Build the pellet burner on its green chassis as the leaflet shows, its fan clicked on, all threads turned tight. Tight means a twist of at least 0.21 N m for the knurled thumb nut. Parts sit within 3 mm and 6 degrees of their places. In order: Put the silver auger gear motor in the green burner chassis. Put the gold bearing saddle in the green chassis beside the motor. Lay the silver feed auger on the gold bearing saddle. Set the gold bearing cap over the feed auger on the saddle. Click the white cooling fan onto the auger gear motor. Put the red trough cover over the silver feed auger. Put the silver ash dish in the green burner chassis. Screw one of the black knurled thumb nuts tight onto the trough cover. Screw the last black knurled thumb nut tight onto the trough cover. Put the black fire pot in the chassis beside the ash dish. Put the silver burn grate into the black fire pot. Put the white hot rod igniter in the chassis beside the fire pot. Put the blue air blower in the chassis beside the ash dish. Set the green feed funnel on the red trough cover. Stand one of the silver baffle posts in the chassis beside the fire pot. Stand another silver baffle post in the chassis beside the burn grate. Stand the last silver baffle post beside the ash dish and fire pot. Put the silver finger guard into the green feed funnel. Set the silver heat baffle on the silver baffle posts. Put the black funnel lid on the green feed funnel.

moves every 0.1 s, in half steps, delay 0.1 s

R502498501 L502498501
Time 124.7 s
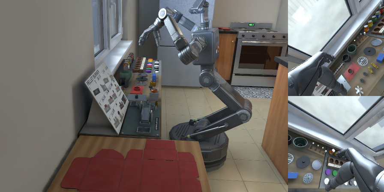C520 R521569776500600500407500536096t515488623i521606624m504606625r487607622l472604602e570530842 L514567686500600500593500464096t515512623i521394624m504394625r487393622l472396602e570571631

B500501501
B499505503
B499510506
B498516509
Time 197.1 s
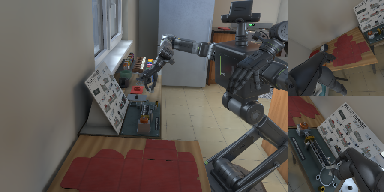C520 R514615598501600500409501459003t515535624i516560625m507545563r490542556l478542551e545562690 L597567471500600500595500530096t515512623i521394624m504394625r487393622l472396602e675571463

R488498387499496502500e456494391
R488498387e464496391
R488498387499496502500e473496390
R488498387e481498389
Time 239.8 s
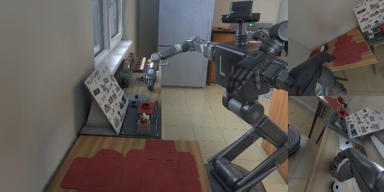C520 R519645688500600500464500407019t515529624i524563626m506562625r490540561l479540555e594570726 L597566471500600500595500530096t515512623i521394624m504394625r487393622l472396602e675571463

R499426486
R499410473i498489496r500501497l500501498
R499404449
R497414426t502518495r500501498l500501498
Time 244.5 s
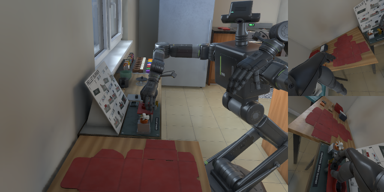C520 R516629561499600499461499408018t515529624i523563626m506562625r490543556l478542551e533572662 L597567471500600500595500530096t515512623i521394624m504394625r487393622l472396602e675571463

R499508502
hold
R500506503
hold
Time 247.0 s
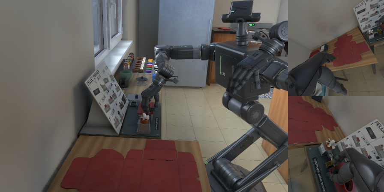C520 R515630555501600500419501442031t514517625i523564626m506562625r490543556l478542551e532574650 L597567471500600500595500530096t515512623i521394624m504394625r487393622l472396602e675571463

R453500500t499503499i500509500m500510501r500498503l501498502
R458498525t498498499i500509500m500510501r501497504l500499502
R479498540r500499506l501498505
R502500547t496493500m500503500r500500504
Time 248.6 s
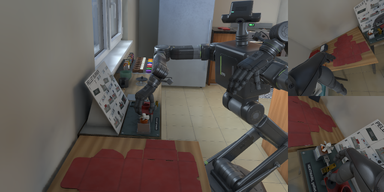C520 R507630554500600500419500442038t524521624i523575626m506574626r490541566l478539560e532574648 L597567470500600500595500530096t515512623i521394624m504394625r487393622l472396602e675571463

R527504539t488495500
R542504522t490488501
R545504496t495484502
R537502479t501485502e498496475
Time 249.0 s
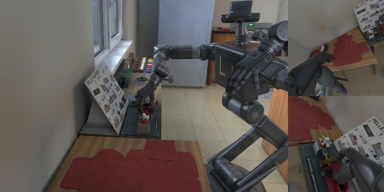C520 R511630560500600500418500442035t508525622i523575626m506574626r490541566l478539560e533574654 L596567471500600500596500530096t515512623i521394624m504394625r487393622l472396602e675571463

R520500464t506490502
R501498462t509496501
R479498472t510503501
R463498485t508508501
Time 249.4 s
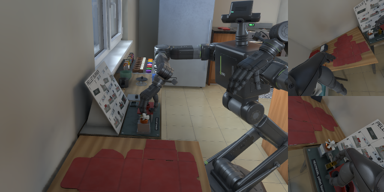C520 R513630553501600500419501442054t514506624i523575626m506574626r490541566l478539560e532574647 L597567470500600500595500530096t515512623i521394624m504394625r487393622l472396602e675571463

R459498508t504512500
R466500531t499514500
R487500546t494512499
R508502549
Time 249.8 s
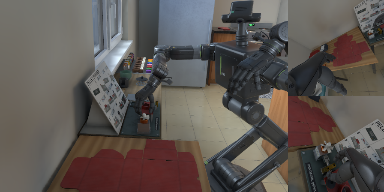C520 R507630555500600500418500442034t525526624i523575626m506574626r490541566l478539560e532574650 L597567470500600500595500530096t515512623i521394624m504394625r487393622l472396602e675571463

R530504536t489496500
R541506519t489487502e501498511
R544506495t493482503e499498489
R538504477t499478504
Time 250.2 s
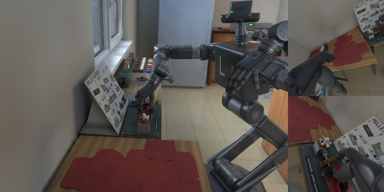C520 R510630560500600500418500443026t509533621i523575626m506574626r490541566l478539560e533574654 L596567471500600500595500530096t515512623i521394624m504394625r487393622l472396602e675571463

R521502463t507481503
R502500460t513490502
R476498469t513499501
R462498486t510507500
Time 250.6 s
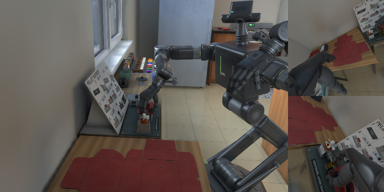C520 R512631553501600500419501442056t514504625i523575626m506574626r490541566l478539560e532574647 L597567470500600500595500530096t515512623i521394624m504394625r487393622l472396602e675571463

R460496513t505511500
R469498537t500513500
R491498548t495512500
R511500549t491507500e502494538
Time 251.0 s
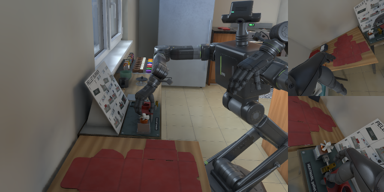C520 R507630555501600499419500442041t530518624i523575626m506574626r490541566l478539560e532574648 L597567470500600500595500530096t515512623i521394624m504394625r487393622l472396602e675571463

R530504536t488498501e501494527
R538506520t486488502
R541506498t484478504
R536506483t482470505
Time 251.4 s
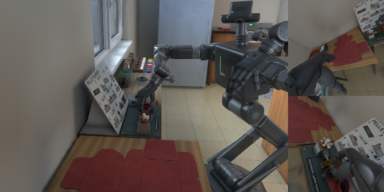C520 R512629558500600499418499443017t521543618i523575626m506574626r490541566l478539560e532573653 L596567471500600500595500530096t515512623i521394624m504394625r487393622l472396602e675571463

R521508473t484464505
R501508472t489459504
R479508482t494458503
R466510500t499461501
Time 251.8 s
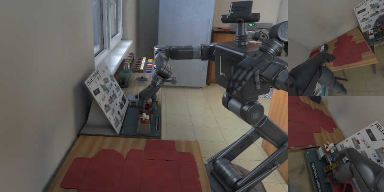C520 R512629552500600500419499442031t506529622i523575626m506574626r490541566l478539560e532573648 L596567470500600500595500530096t515512623i521394624m504394625r487393622l472396602e675571463

R467512527t502466499
R478514550t502473498e500500537
R505514559t499477498
R531514556
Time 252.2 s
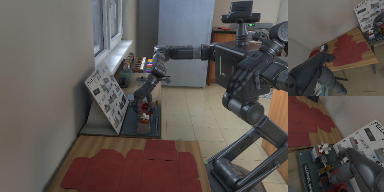C520 R505629555500600499418500442042t519517624i523575626m506574626r490541566l478539560e532573648 L596567470500600500595500530096t515512623i521394624m504394625r487393622l472396602e675571463

R552514534t492473498
R551502504t501494499
R537496479t503519502
R520498464t504523502
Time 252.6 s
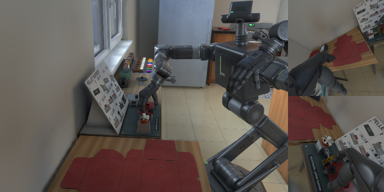C520 R514630559500600500419500442058t512501624i523575626m506574626r490541566l478539560e533574653 L597567471500600500595500530096t515512623i521394624m504394625r487393622l472396602e675571463

R498498462t503518501
R482500466
R464498480500490500500t501507499
R456498494500478500500t500508499e500494503
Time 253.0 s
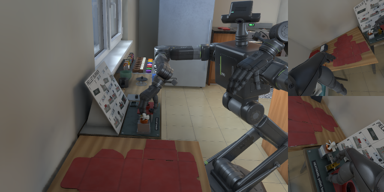C520 R512631552501600500420501440043t517517625i523575626m506574626r490541566l478539560e532575646 L597567471500600500595500530096t515512623i521394624m504394625r487393622l472396602e675571463

R465498523499470502500t498506499e501492533
R484498544499468502500
R513498550499468502500t498499500
R534500547500468500500t498495501
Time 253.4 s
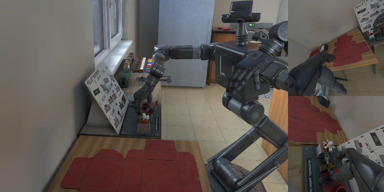C520 R508630558500600500434500425033t514526623i523575626m506574626r490541566l478539560e533573655 L596567471500600500595500530096t515512623i521394624m504394625r487393622l472396602e675571463

R552498528498470499500t500493501
R555496513498472499500t501494501
R537496503500480500500t501498500
R516498503
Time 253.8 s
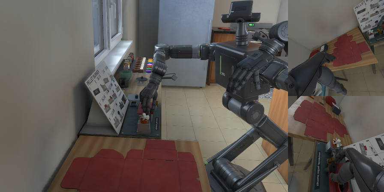C520 R517630561500600500449500414041t514519625i523575626m506574626r490541566l478539560e534574661 L597567471500600500595500530096t515512623i521394624m504394625r487393622l472396602e675571463

R503498503
hold
hold
R499498502500502500500t501506500i500494500m500495500
R497498500
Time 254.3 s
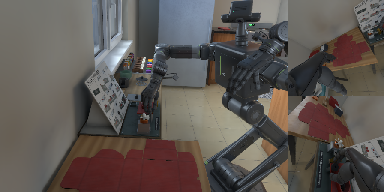C520 R517630561500600500449500414038t515520624i523573626m506573626r490541566l478539560e534574661 L596567471500600500595500530096t515512623i521394624m504394625r487393622l472396602e675571463

Ri500494500m500495500
Rt500504500i500494500m500494500
Rt500504500i500494500m500495500
Rt500505500i500494500m500494500
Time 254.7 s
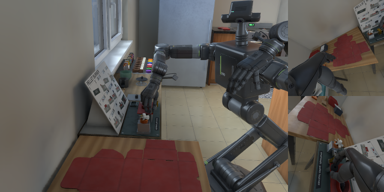C520 R517630561500600500449500414026t515525625i523566626m506567626r490541566l478539560e533574661 L596567471500600500595500530096t515512623i521394624m504394625r487393622l472396602e675571463

Rt500499500i500493500m500494500
R500498503i500498500m500497500
R500498503t501513497i499494498m500496498r500500499l501500499
Rt502525493i499490496m499492496r500500497l501500497
Rt503532489i498485494m499488494
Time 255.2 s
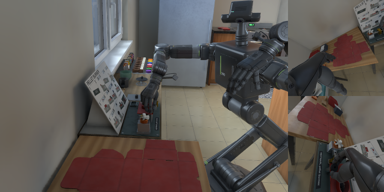C520 R516630561500600500449500414021t515526625i524562626m506562626r490541566l478539559e533574661 L596567470500600500595500530096t515512623i521394624m504394625r487393622l472396602e675571463

Rt503530489r500500497l501500497
Rt503522493i498487496m500490496r500500497
Rt503521493l500500498
Rr500500497l500500498
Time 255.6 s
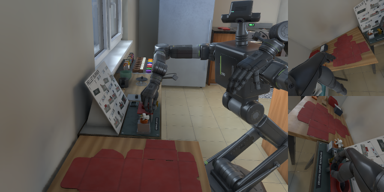C520 R517630561500600500449500414018t514528624i524562626m506562625r490540562l479539556e534574661 L596567471500600500595500530096t515512623i521394624m504394625r487393622l472396602e675571463

R502496501l500500498
Rr500501497l500501498
hold
hold
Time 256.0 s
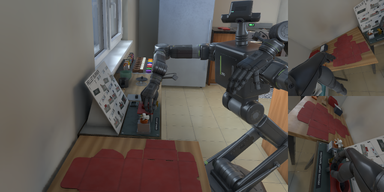C520 R516630561500600500449500414019t515528625i525562626m506562625r490541558l479540553e533574661 L596567471500600500595500530096t515512623i521394624m504394625r487393622l472396602e675571463

R502496501500516500500t503522493r500501498l500501498
R500496500500532500500e498496487
R500496500497540500500
R500496500499542502500t504523492i497487495r499501499l500501500
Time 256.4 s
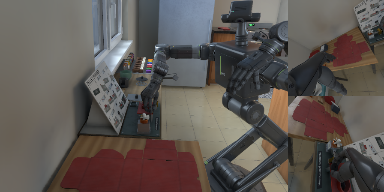C520 R516630561500600500441501420019t514528625i525562626m506562625r490542556l478541551e533574660 L596567471500600500595500530096t515512623i521394624m504394625r487393622l472396602e675571463

R500496500500542500500t505526491i497486495m499489495
R500496500500542500500t505529489i497485494m499488494
R500496500500540500500t506531489i497484494m499487494r500501500e496498471
R500496500500540500500
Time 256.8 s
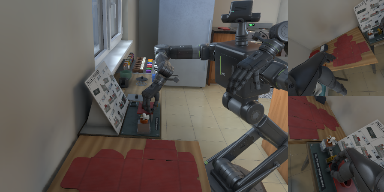C520 R516630561500600500420500439018t514528624i524561626m506561625r490543556l478542551e533574656 L596567471500600500595500530096t515512623i521394624m504394625r487393622l472396602e675571463

R500496500500542500500
R500496500500542500500
R500496500500542500500
R500496500500542500500
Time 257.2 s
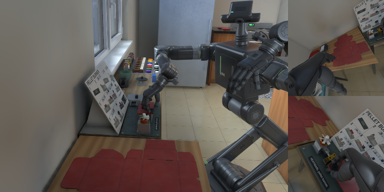C520 R516630561501600500406501467018t514528625i524561626m505561625r490543556l478542551e532575648 L596567471500600500595500530096t515512623i521394624m504394625r487393622l472396602e675571463

R500496500500542500500e501498462
R500496500500540500500
R500496500500540500500
R499496502500542500500
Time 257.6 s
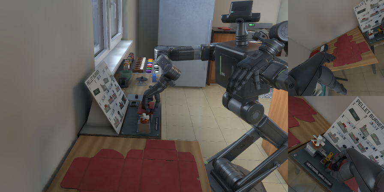C520 R516630561501600500400501490018t514528625i524561626m505561625r490543556l478542551e532575643 L596567471500600500595500530096t515512623i521394624m504394625r487393622l472396602e675571463

R499496502500542500500
R499496502502542501500
R500496500502542501500e505500460
R500496500500542500500e505488460
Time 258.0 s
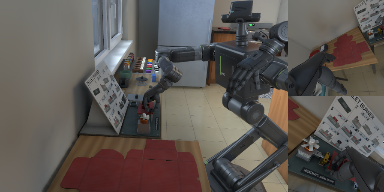C520 R516630561501600500402501518018t514528625i524561626m505561625r490543556l478542551e533577636 L596567471500600500595500530096t515512623i521394624m504394625r487393622l472396602e675571463

R499496502500542500500t507530488e507478461
R499496502500540500500e507474461
R499496502500542500500e508474460
R499496502500540500500e508476462
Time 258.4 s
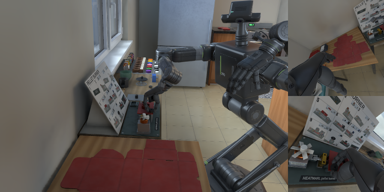C520 R516630561501600500412501547018t514528624i524561626m505561625r490543556l478542551e535573627 L596567471500600500595500530096t515512623i521394624m504394625r487393622l472396602e675571463

R497496500500526500500i496483493
hold
R499496502
hold
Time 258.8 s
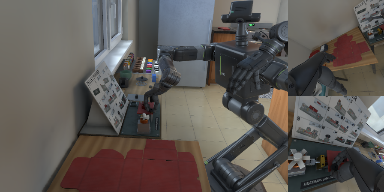C520 R516630561501600500420501560018t515528624i522562626m505561625r490543556l478542551e535571624 L597567471500600500595500530096t515512623i521394624m504394625r487393622l472396602e675571463

hold
R499496502499486502500t503516496i500491497m501494498
R499496502499470502500t499500500i500499500m500499500
R497496500500460500500t499499500i500501500m500501500
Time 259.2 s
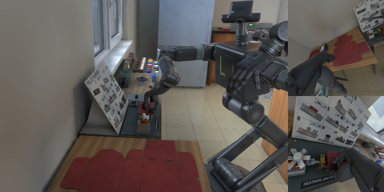C520 R516630561500600500418500558019t516528624i522563626m505561625r490543556l478542551e535571625 L596567471500600500595500530096t515512623i521394624m504394625r487393622l472396602e675571463

R497496500500454500500t499499500i499501500m499502500
R500498500500438500500t500499500i499502500e490480549
R502498501500420500500t500499500i500503500m500502500
R503498503500408500500t500493499i500509499m501509499r500498504l501498502
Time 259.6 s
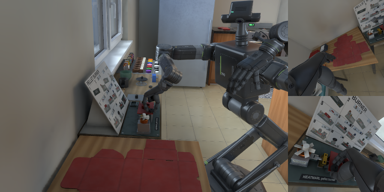C520 R516630561500600500404500529024t515525625i522564626m505564626r490543556l478542551e534569632 L596567470500600500595500530096t515512623i521394624m504394625r487393622l472396602e675571463

R503498503498406499500i501509499m501511499r500499503l500499503e494488581
R503498503498404499500t500496500m501508500r500498507l501498505
R503496500497410500500t500499500i501503500r500499505l500499504
R503498500497440500500r500500504
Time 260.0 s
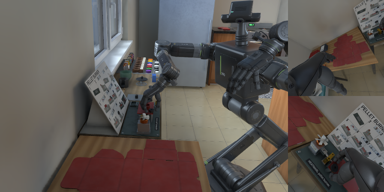C520 R516630561501600500406501467040t515519624i523574625m506574625r490541560l478540554e532566647 L596567471500600500595500530096t515512623i521394624m504394625r487393622l472396602e675571463

R502498501i501500500r500500502l500500502
R502498501500496500500r500500502
R502498501500500500500l501500502
Rr500500501
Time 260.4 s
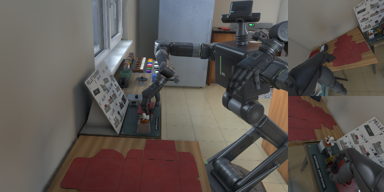C520 R516630560500600500418500443040t515519624i524574625m506575625r490541564l478540558e532567653 L596567471500600500595500530096t515512623i521394624m504394625r487393622l472396602e675571463

hold
Rr500499501l500499501
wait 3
R502500504
hold
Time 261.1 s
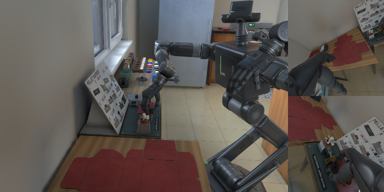C520 R517630560500600500418500443040t515519624i524574625m506575625r490540566l478539560e532567653 L596567471500600500595500530096t515512623i521394624m504394625r487393622l472396602e675571463

hold
hold
R498498496
R495498488e499494483
R489498470500498500500e499494467
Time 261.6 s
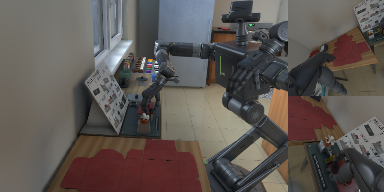C520 R516630560500600500418500443040t515519624i524574625m506575625r490540566l478539560e532567653 L596567471500600500595500530096t515512623i521394624m504394625r487393622l472396602e675571463

R482498459
R474498460
R462498473t500505500
R454498498t499506500
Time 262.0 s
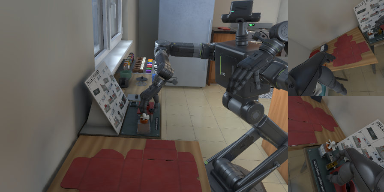C520 R513630553501600500418500442044t516515624i524574625m506575625r490540566l478539560e532567646 L597567471500600500595500530096t515512623i521394624m504394625r487393622l472396602e675571463

R458498519
R475498539
R500498547t499499500
R522498539t500498500e501492533
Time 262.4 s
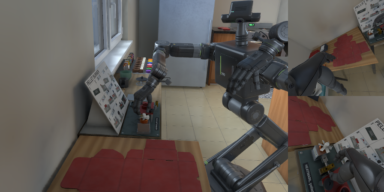C520 R506630555500600500418500442038t515521624i524574625m506575625r490540566l478539560e532567648 L596567471500600500595500530096t515512623i521394624m504394625r487393622l472396602e675571463

R536498525
R543500505t501494500
R542498488500500500500t503494501
R536498470t505492501
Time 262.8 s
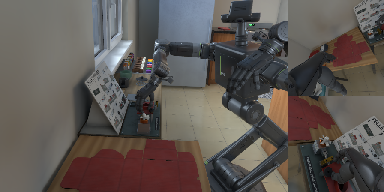C520 R510630561500600500418500442034t511525623i524574625m506575625r490540566l478539560e532566653 L596567471500600500595500530096t515512623i521394624m504394625r487393622l472396602e675571463

R525498458t510490502
R510498454t516489502
R495496454498498499500t523493503
R481496463498490499500t528498503
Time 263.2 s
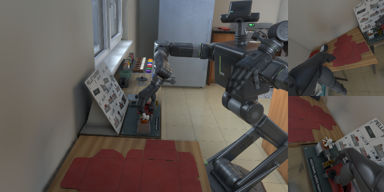C520 R511631556500600501418500442046t496513622i524574625m506575625r490540566l478539560e532567647 L596566471500600500596500530096t515512623i521394624m504394625r487393622l472396602e675571463

R475496476497478500500t533506503e500498494
R483496501496472499500t537515502
R496496520496472499500t534523500
R518498528497472500500t527527498
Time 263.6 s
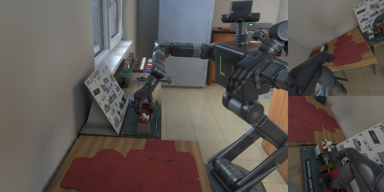C520 R506630555500600501427501432060t508500623i524574625m506575625r490540566l478539560e532567649 L597567471500600500595500530096t515512623i521394624m504394625r487393622l472396602e675571463

R538498527497472500500t519527497
R554496517498472499500t513523496
R563494503498474499500t511515497
R552494494498482499500t510507498
